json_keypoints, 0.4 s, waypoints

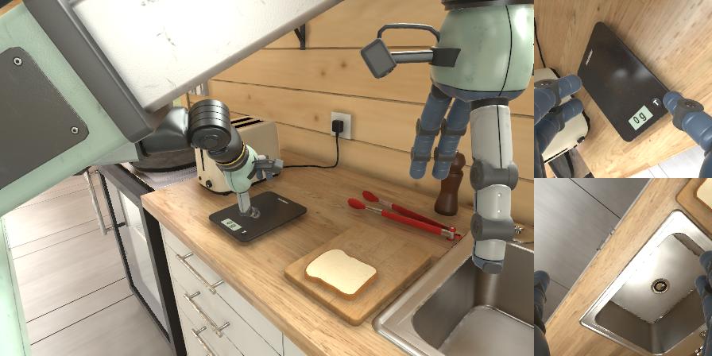R 482 -455 312, 0 0 -100, 76 65 0, 126, tips 0 -75 146, 12 74 147, -12 74 147. L 583 -42 140, 56 30 -77, -65 -42 -64, 71, tips 0 45 145, 12 -44 147, -12 -44 146. Camera 200 -555 451, 57 72 -40, 77 -64 -6
{"right": {"points": [481.8, -455.2, 432.2, 426.1, -502.0, 312.1, 537.4, -407.4, 312.4], "thumb": [0.0, -74.9, 145.6], "index": [11.5, 73.6, 146.7], "middle": [-11.5, 73.6, 146.7]}, "left": {"points": [515.6, -77.8, 232.1, 553.5, -61.0, 110.6, 612.9, -23.0, 168.8], "thumb": [0.0, 44.9, 145.4], "index": [11.5, -43.6, 146.6], "middle": [-11.5, -43.7, 146.5]}}

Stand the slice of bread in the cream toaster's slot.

{"right": {"points": [478.9, -459.8, 432.4, 422.6, -506.0, 312.2, 535.2, -412.8, 312.5]}, "left": {"points": [526.1, -208.0, 186.4, 541.7, -205.8, 58.9, 622.5, -199.8, 101.9], "thumb": [0.0, 45.2, 145.4], "index": [11.5, -43.9, 146.6], "middle": [-11.5, -44.2, 146.4]}}
